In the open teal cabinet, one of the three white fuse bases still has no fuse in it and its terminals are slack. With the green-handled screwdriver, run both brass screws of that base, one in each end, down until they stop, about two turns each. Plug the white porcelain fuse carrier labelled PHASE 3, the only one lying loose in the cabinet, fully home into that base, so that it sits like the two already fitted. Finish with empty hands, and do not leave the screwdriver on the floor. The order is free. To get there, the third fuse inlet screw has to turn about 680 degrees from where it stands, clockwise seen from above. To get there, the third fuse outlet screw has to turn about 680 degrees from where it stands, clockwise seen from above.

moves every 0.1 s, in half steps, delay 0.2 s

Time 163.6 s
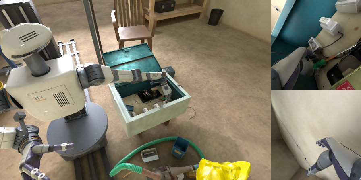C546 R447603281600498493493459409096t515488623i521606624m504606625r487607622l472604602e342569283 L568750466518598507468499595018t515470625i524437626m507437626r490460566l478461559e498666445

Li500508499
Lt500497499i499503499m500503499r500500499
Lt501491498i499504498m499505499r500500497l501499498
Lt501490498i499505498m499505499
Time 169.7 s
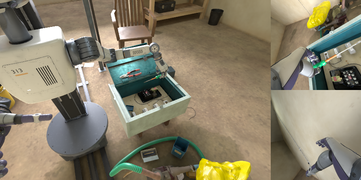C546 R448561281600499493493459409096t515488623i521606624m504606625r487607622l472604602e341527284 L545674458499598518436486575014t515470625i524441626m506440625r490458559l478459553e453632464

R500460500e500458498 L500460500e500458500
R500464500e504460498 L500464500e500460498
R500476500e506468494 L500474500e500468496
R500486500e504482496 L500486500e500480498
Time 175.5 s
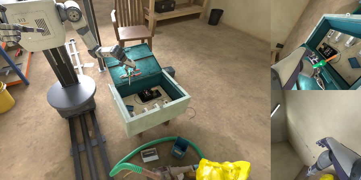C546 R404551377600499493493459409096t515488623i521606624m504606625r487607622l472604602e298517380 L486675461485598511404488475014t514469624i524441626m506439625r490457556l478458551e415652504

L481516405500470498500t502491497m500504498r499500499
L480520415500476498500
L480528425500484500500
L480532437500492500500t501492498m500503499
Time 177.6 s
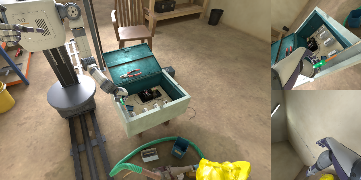C546 R404551377600499493493459409096t515488623i521606624m504606625r487607622l472604602e298517380 L473699414484599506415490448014t515469624i524441626m507440625r490457558l479459553e411650467

L500510500
L500506500
hold
hold
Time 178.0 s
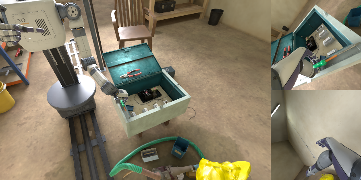C546 R404551377600499493493459409096t515488623i521606624m504606625r487607622l472604602e298517380 L473702414484599506415490448014t515469624i524441626m507440624r490457558l479459553e411650467

Lt501494499i500503499m500501501
L502502500t500498500i500501500m500501500
L502502502t500501500i500499500m500499500
L502502502498500500500t500503500i500497500m500496500
L500502506490500496500t500505500i500494500m500494500e493508526
L498502510478500489500t500507499i500490499m500491500r500502503l500500502e490514552
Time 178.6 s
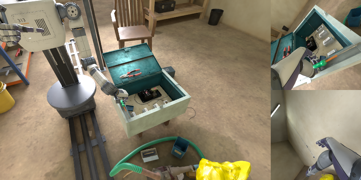C546 R404551377600499493493459409096t515488623i521606624m504606625r487607622l472604602e298517380 L473702415484599506415489448017t515471625i524440626m507439624r490457558l479459553e411650467

L496502512472500485500t500508500i500493500m500494501r500502504l500500503e492516568
L494500510470500485500t500508500i500496500r500501502l500501503e496514574
L494500510470500487500i500499500r500500502l500500503e498512574
L494502510470500487500t499508501r500500502e502508574
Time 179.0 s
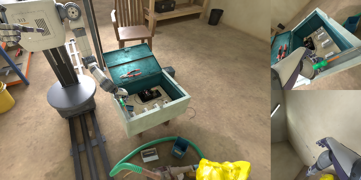C546 R404551377600499493493459409096t515488623i521606624m504606625r487607622l472604602e298517380 L473702416492599491414489450028t516474624i524431626m507431625r490459561l478459555e409652476

L492502510470500487500l500500502e504504574
L492504510470500487500t498508501r500500502e506500574
L492504510470500487500t497508501r500500502e508496574
L492504510472500487500t496508501r500500502l501500501e510492570
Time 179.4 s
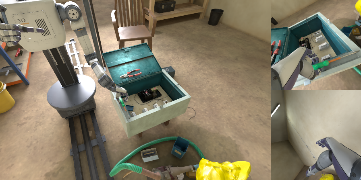C546 R404551377600499493493459409096t515488623i521606624m504606625r487607622l472604602e298517380 L473702417503595468413487452029t517475624i524431626m507431626r490459564l478460558e410654495

L492506510472502487500t495508501e510490566
L492506510470502487500t495509501l501501501e510488564
L492506510470500487500t495509501e510486560
L492508510470500487500t495509501e497488550
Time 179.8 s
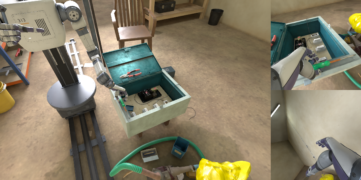C546 R404551377600499493493459409096t515488623i521606624m504606625r487607622l472604602e298517380 L472703419511587452412486455030t517475624i524431626m507431626r490459565l479460559e412653505

L492508508472502485500t495509501e479492539
L492508510472502487500t494510501e471496531
L492508506482500491500e477498519
L494506502e490500506
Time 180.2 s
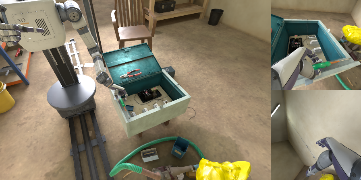C546 R404551377600499493493459409096t515488623i521606624m504606625r487607622l472604602e298517380 L472703420519574436410486458030t517476624i524431626m507431626r490459566l479461559e411650516

Lt494510501e496500500
Lt493511501
Lt496500501i500506500m500506500
Lt498495500
Lt499493500i500506500m500506500
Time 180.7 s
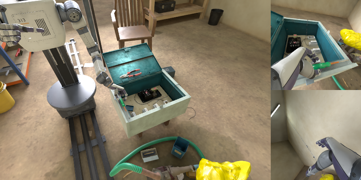C546 R404551377600499493493459409096t515488623i521606624m504606625r487607622l472604602e298517380 L471703421521570431410486458030t516476625i524431626m507431626r490459566l479461559e409650518

Lt500494500i500506500m500506500
Lt500494500i500506500m500506500
Lt500499499i500501499m500506499
Lt500494498i499503499m499502499
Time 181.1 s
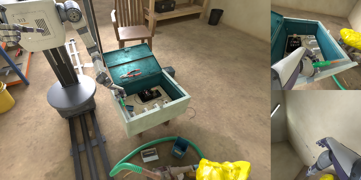C546 R404551377600499493493459409096t515488623i521606624m504606625r487607622l472604602e298517380 L471704420521570432410486458015t515469625i524439626m507440626r490459566l479461559e408650518

Lt500489497i499504498m499503498r500500498l500500498
Lr500500497
Li499505499l501500497
Lt501491498m500504498r500500497
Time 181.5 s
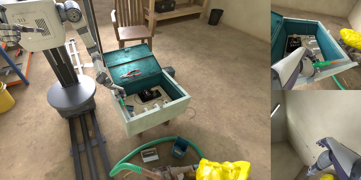C546 R404551377600499493493459409096t515488623i521606624m504606625r487607622l472604602e298517380 L471704420521570432410486458014t515469625i524439626m506440626r490459565l479461558e408650518

Lr500500497l501499498
Ll500500498
L500498500r500500497l500500498
L502484500r500499497l500500498
L504468502
L508454506
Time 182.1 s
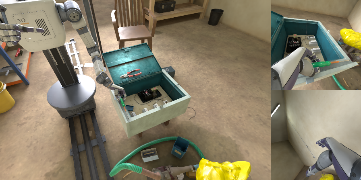C546 R404551377600499493493459409096t515488623i521606624m504606625r487607622l472604602e298517380 L471703420521570432410486458014t515468625i524439626m506440626r490460560l479461555e408650518

L514446508502502498500r500499499l500499499
L524432515506502496500e529488519
L531420521510502496500e539486523
L533414525510502496500e543484521
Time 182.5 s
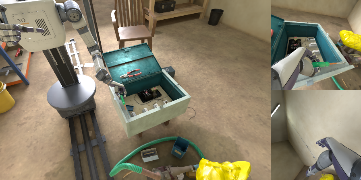C546 R404551377600499493493459409096t515488623i521606624m504606625r487607622l472604602e298517380 L473693422521571432410487459013t515468625i524440626m506440625r490458558l478460553e412648522

L533416525510502494500e541484519
L533416525510500494500e542482515
L535416525510500494500e544482511
L535416525510502494500e548480509
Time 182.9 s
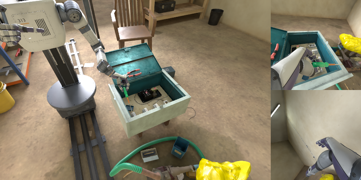C546 R404551377600499493493459409096t515488623i521606624m504606625r487607622l472604602e298517380 L480676427523575438409494459013t515468625i523440626m506440625r490458557l478459552e420645526

L533420523510502494500e546482507
L520448515e530488503
L508480506e510496500
hold
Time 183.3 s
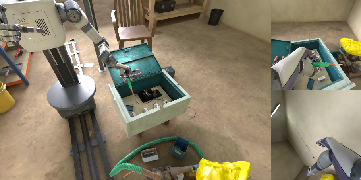C546 R404551377600499493493459409096t515488623i521606624m504606625r487607622l472604602e298517380 L487659433525578443409500459013t515468625i523440626m506440625r490458557l478459552e429641528

hold
hold
hold
L509492528508500502500t500493498i500503499m500502499
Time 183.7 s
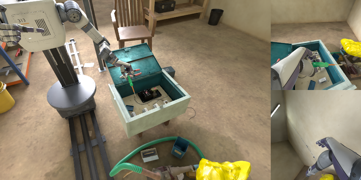C546 R404551377600499493493459409096t515488623i521606624m504606625r487607622l472604602e298517380 L487659433525579443409500459013t515468625i523440626m506440625r490458557l478459552e429641528

L520484557514500506500t500494498r500500501
L526478573518500509500i500502499l501500501
L524480573518500507500t500495498r500500502l501500502e521460547
L524480571518500507500m500502500e519458547
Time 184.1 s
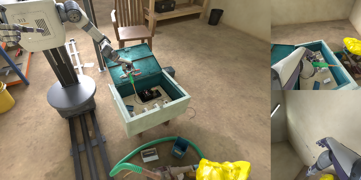C546 R404551377600499493493459409096t515488623i521606624m504606625r487607622l472604602e298517380 L490656443522584450409500459013t515468625i524440626m506440625r490458558l478459553e431637533

L524480571518500507500t500496499r500501502e513460542
L526480573518502507500l500501501e509462542
L526480573518504507500t500497500m500503499r500501502l500501501e505460544
L526478575518508505500e499458546
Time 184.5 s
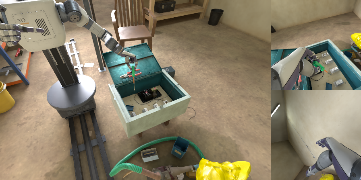C546 R404551377600499493493459409096t515488623i521606624m504606625r487607622l472604602e298517380 L495652458518590461408500460012t515467624i524441625m506439626r490459560l479460554e434629543

L526478577518512505500l500500501e493454550
L526480579520516503500i499500500e486450552
L528478579520518501500e481454547
L530478583520520501500e467474535
